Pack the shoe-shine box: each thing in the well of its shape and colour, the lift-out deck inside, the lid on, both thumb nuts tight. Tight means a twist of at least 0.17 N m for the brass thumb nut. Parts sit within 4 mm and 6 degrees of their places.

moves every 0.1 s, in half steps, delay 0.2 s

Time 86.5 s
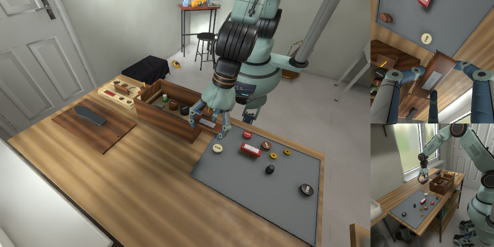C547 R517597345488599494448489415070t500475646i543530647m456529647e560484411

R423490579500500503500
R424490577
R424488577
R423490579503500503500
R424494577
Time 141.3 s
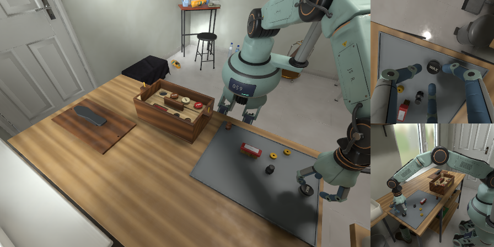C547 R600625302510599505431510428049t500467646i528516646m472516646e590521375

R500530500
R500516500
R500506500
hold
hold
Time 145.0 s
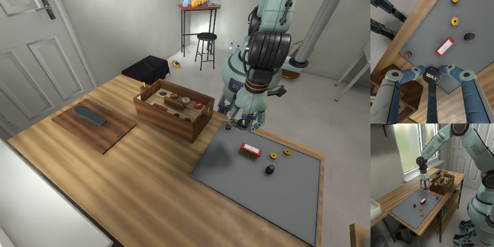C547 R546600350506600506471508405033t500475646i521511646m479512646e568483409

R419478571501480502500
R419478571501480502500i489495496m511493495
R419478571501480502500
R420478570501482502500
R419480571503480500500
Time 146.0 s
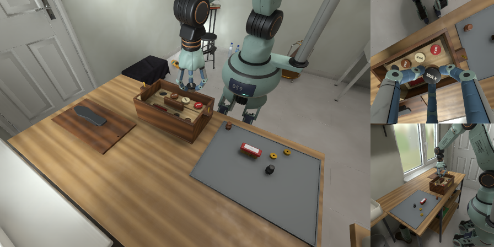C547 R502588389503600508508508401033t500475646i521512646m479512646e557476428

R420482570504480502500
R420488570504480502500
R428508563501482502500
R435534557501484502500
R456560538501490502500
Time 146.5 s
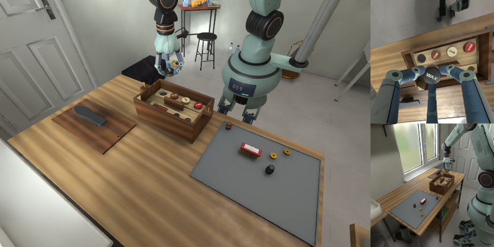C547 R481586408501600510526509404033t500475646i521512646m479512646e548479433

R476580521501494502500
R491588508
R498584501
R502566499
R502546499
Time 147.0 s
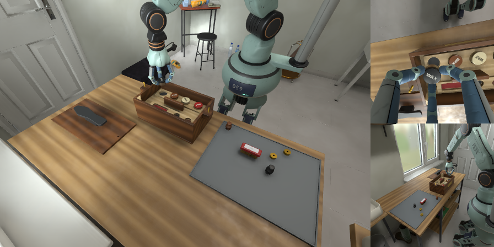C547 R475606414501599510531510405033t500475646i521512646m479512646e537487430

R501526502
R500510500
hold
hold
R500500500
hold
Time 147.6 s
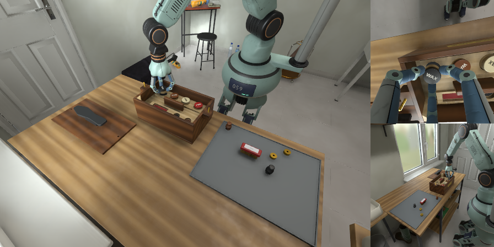C547 R475612414500599510531510405033t500475646i521512646m479512646e534490429

hold
R500502500
R501506502
R503508500
R502508499
R500508500
R500508500
R500508500
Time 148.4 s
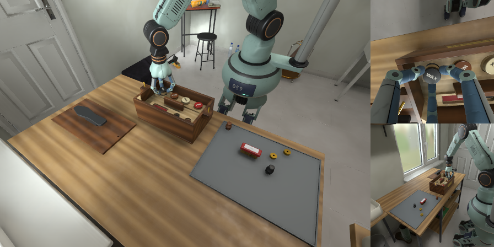C547 R475615414500599510531510405033t500475646i521512646m479512646e533491429

R500508500i489493495
R500508500
hold
hold
Rt500494500i503502500m497502500
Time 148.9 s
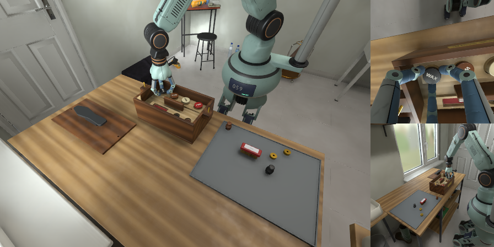C547 R475616414500599510531510405033t500475646i521511646m479512646e532492428

Rt500495499i503502499m497502499
hold
Rt500496500i503502500m497502500
Rt500498501i505503501m496503501
Rt500500501i504502501m494503501
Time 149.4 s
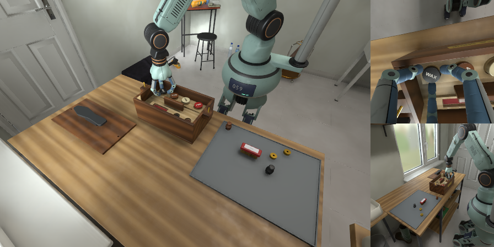C547 R475616414500599510531510405040t500469645i524513645m476513645e532492428

Rm494504502
Rm494504502
Rm494503502
Rm499500500
Ri500501500m502499499
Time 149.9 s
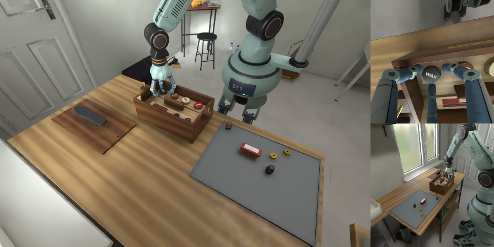C547 R475616414500599510531510405049t500469646i528515646m470517647e532492428

Rm503498499
R500496500
R502476499i499501501m502499500
R509452495499502498500t500499500i500501500
R534440481499506498500
R562444467497508497500
R584464456496512495500
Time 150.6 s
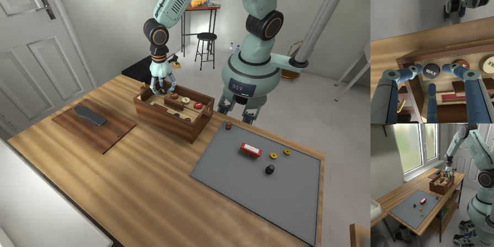C547 R476610413501600510530509405047t500469646i527516647m472516646e538487429

R594484449495514497500
R597496447495514497500
R597498447495514497500
R598498448495516494500
R600496447495516494500
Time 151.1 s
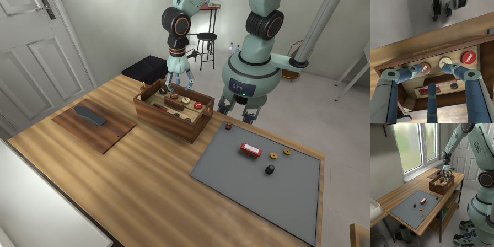C547 R500603400503600506519505402047t500468646i527516646m473515646e552478428

R600496447495514494500
R597498447495514497500
R597498447493516495500
R597502447495516494500
R592516451495514494500
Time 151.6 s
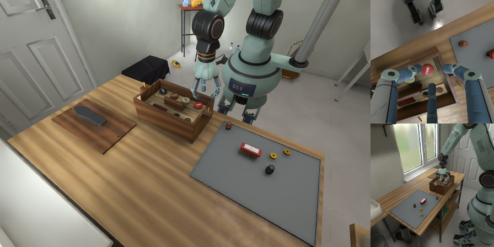C547 R527602386506600501505500400047t500468646i527516646m473515646e564474427

R585534455495512494500
R563558466496508495500
R537572478497506497500
R518566490
R506548498
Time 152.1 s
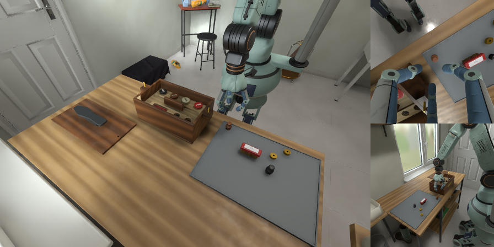C547 R548611374509599496494497400047t500468646i527516646m473515646e566478417

R501526502
R500510500
hold
hold
hold
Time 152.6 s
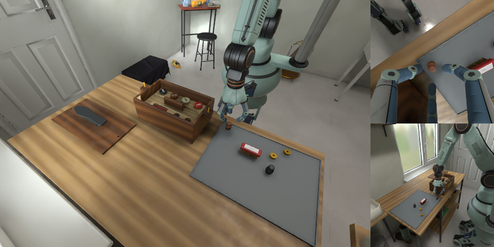C547 R549620374510599496493497400047t500468646i527516646m473515646e564482413

R499516498t500504500i497497500m504498500
R500534497
R500546497t500504500i497498500
R500546497i497499499m503499499
R500540500t500505499i493496498m507496498
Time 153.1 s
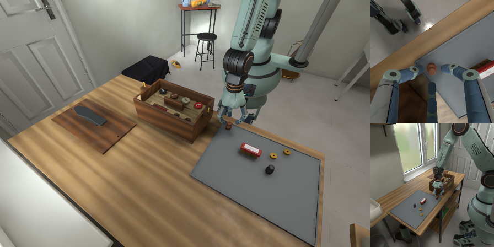C547 R549626373510599496493497400040t500472646i525514646m476514646e561485409

R500530500t500501500i498499500m502499500
R499516498t500505499i495497499m505497499
R500506500t500498501i503502502m496502502
R500502500
hold
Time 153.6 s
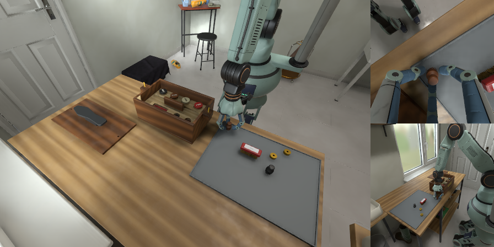C547 R549633373510599496493497400030t500476646i520512645m481511645e559490404

hold
Rt500499500
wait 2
Rt500508500i495497500m505497500
Rt500510500
Rt500505500i495497500m505497500
Rt500504500i495497500m505497500
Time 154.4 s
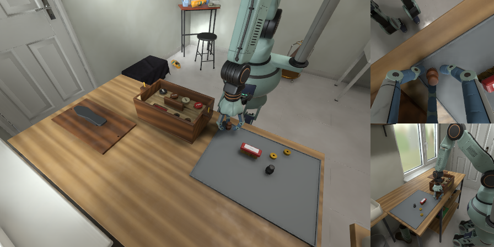C547 R549633373510599496493496400029t500479647i520512647m480512647e559490404

Ri498499499m502499499
Rt500506498i494496497m506497497
Rt500509496i490494494m510494494
Rt500510495i488493494m512493494
hold
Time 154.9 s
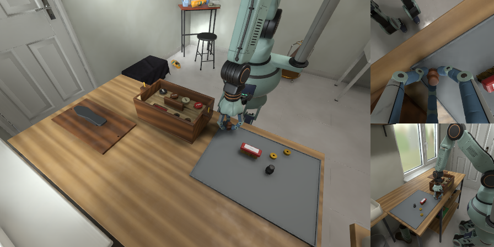C547 R549633373510599496493496400021t500483647i517510646m483510646e559490404

hold
R500478500
R500452500
R500428500
R500412500
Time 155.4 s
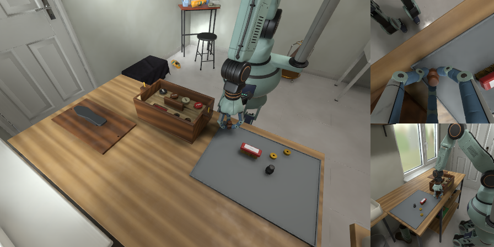C547 R549628373510599496493496400020t500483646i516510646m483510646e561487407

R497402500501502502500
R492400499501504502500
R470408497500512500500
R447420494502522499500
R430446493503530500500
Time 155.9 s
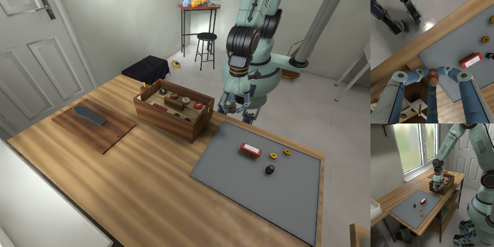C547 R546603373509599495489496401020t500483646i516510646m483510646e569474424

R420470491503534500500
R418486492501534502500
R417494490501534502500
R418498492501534502500
R418504492501536502500
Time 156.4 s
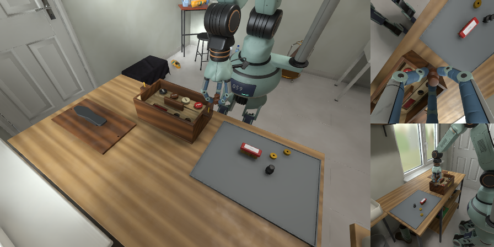C547 R525594370507600494460497409020t500483646i516510646m483510646e563475425

R421520492498534501500
R428540491498530501500
R447558494500522503500
R468568496500514503500
R486560499
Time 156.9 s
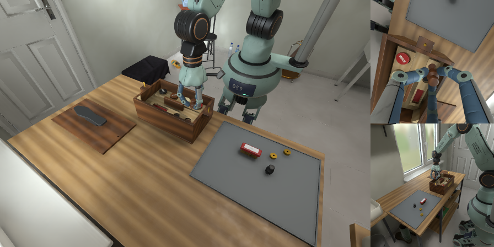C547 R506602368505600492435498424020t500483646i516510646m483510646e552484418

R497542500500502500500
R500522500
R500508500
Ri489495495
hold
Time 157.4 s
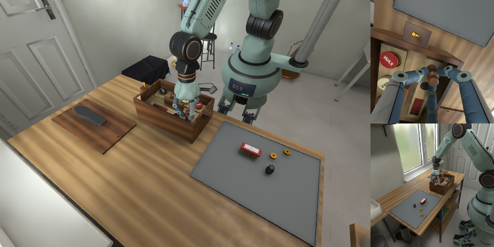C547 R504612368505600492433498426020t500483646i516510646m483510646e547489415

hold
R500502500
R500506500
R500510500
R500510500
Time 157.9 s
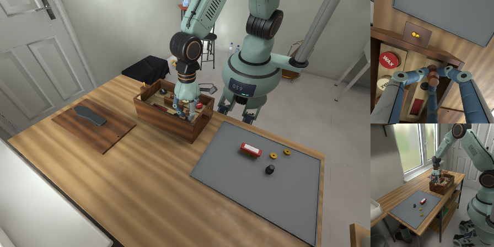C547 R504612368505600492433497426020t500484646i516510646m483510646e547489414

R500508500
R500508500
R500510500
R500510500
R500508500
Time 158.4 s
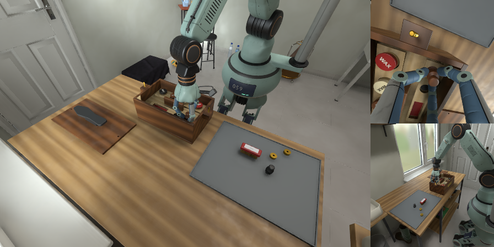C547 R504615368505600492433497426020t500484646i516510646m483510646e546490414

R500508500
R500508500
hold
hold
Rt500497499i503502499m497501499
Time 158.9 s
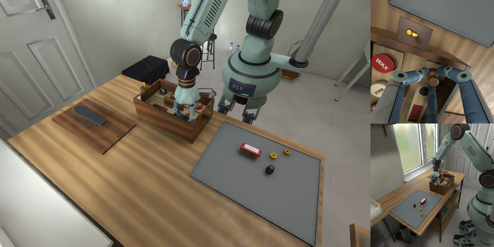C547 R504616368505600492433497426020t500484646i516510646m483510646e545491413

hold
Rt500496499
Rt500496499i504502501m497502500
Rt500494501i505503502m496503501
Rt500495501i506502502m495504501
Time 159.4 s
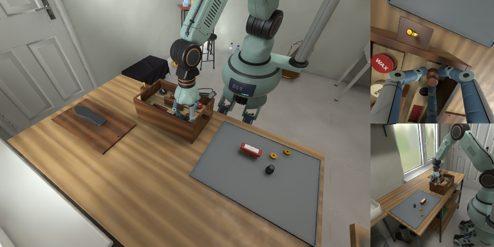C547 R504617368505600492433497426026t500479645i517512645m481511644e545491413

Ri506502502m494504502
Ri506501502m494504502
Ri506500502m494504502
Ri505499501
Ri505497500m495503502
Ri504496500m495502502
R502498499i503496499m496501501
R503480497i502497499
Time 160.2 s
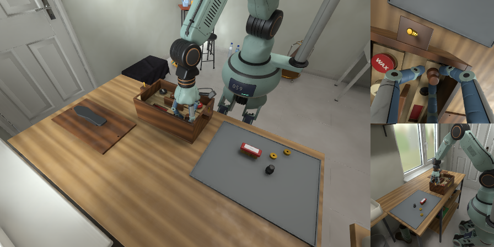C547 R504617368505600492433497426034t500474646i520512646m477513645e545491413

R508456493m498500501
R521434487501498502500i501501500m501499500
R536426477504498502500i500503501m503499500
R556444461506496500500
R574470448504494499500i499501501
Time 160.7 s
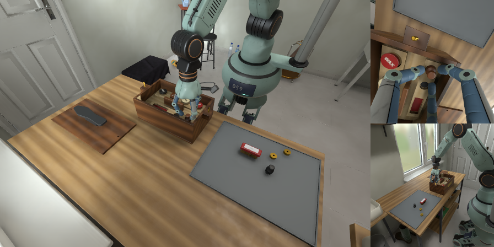C547 R507606366504600493433497425036t500474646i521510645m475514646e552485416

R582494442504494499500t500499501
R585506442504496499500m500500501
R585512442506496498500
R585512442506494498500
R586512440504494499500
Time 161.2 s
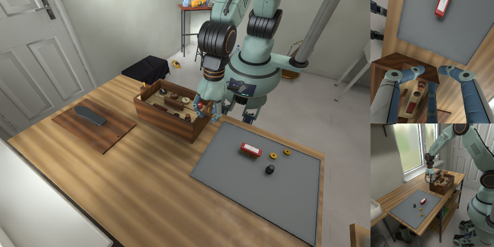C547 R527601352504600498437501423035t500473647i520511646m477513646e561485410

R587514442504494499500
R585512442504494499500
R583512443504496499500
R585512442504496499500
R586514440504494499500
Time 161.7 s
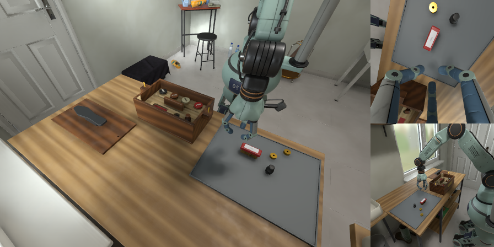C547 R550604336505600504441506419035t500473647i520511646m477513647e569490399

R583518443504494499500
R579526447504496499500
R562542459502496499500
R543558470502498499500
R521556484
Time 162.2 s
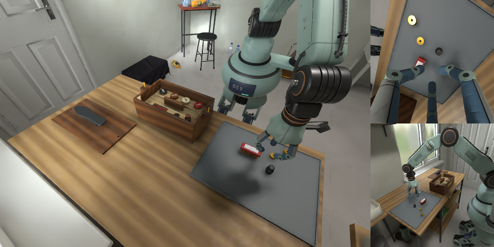C547 R572610321505600509445510417035t500473647i520511646m477513647e578501387

R506542495499500498500
R500522500
hold
hold
hold
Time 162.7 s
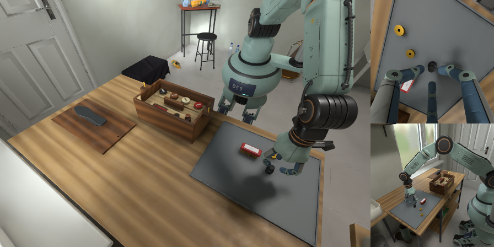C547 R577621319505599509445511417035t500473647i520511646m477513647e579507383

hold
R498516504i504502501
R497532505500498500500
R497542505i503502500
R498544504
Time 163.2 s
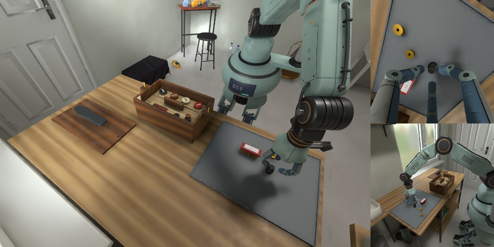C547 R576624319505599509446510417037t500473647i522513647m477513647e579509382

R500540503
R500528500
R500516500
hold
hold
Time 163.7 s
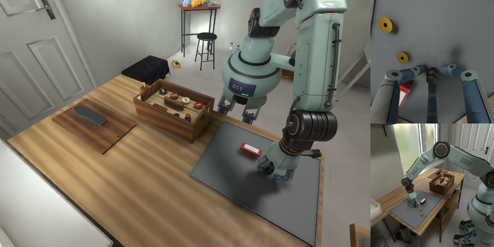C547 R576633320505599509446511417038t500473647i523514646m477513647e578513379

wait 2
Rt500505500i491495500m505497500
hold
Rt500506500i496497500m505497500
Rt500505500i497498500m505497500
Ri499500500m503499500
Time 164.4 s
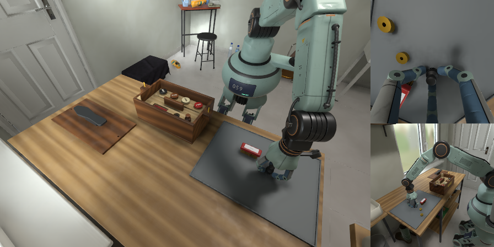C547 R576633320505599509446510417025t500478647i516510647m481511647e578513379

Rt500504498i494497497m505497497
Rt500506497i490494495m509495495
Rt500506497m509494495
Ri492495496m508495496
hold
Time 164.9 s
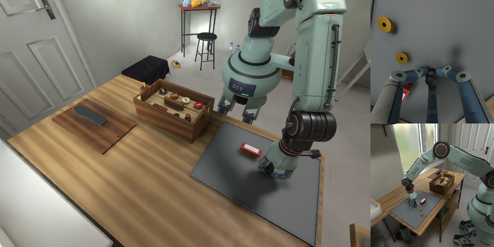C547 R576633320505599509446510417021t500481646i515509646m483510646e578513379

hold
R498478501
R492452507
R473434518
R454432530
R433446542502500499500
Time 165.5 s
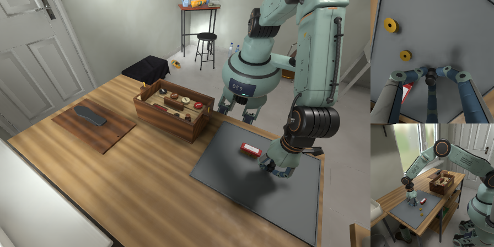C547 R575626321505599509446510417021t500481646i515509646m483509646e577507383

R419462553t500507497i491495496m509494496
R411470557t500506497i492495496m508495496
R414472557t500507497i491495496m509494496
R414474557t500508496i490494495m510494495
R413472558t500509496i489493494m512493494
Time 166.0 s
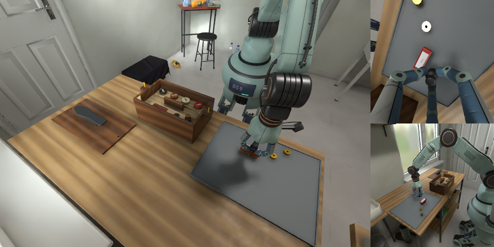C547 R555614334506599509446511417021t500481646i515509646m483509646e568496394

R413472555t500508497i490494495m510494495
R413474555t500506497i492494496m509494496
R414474557501498502500t500505498i493495497m508495497
R414474557t500506497i492495496m508495496
R414472557i493496497
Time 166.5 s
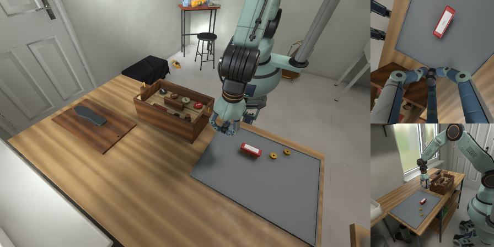C547 R531607349506599509446511416021t500481646i515508646m483509646e559490405

R414474557t500507497i491495496m509495496
R413474555i492495496m508495496
R414476554t500506498
R416492555t500507498i491495496
R423514552i492495496
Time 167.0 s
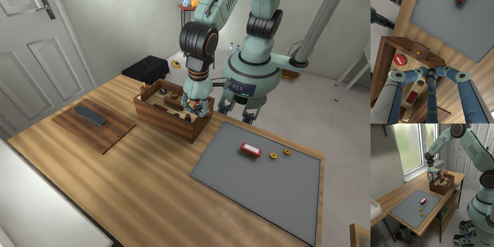C547 R508599365506599509447511416021t500480646i515508646m483509646e551487413

R441544539t500506497m507495496
R464564523t500507497m508495496
R484562509t500508496i491494495m509494495
R497544503i490494495m511494495
R500524500t500508497i491494496m509494496
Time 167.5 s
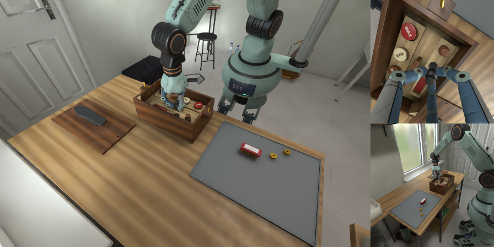C547 R492609375506599509447511416021t500480646i515508646m483509646e541494413

Rt500506498i493495497m507495497
R500502500
hold
hold
hold
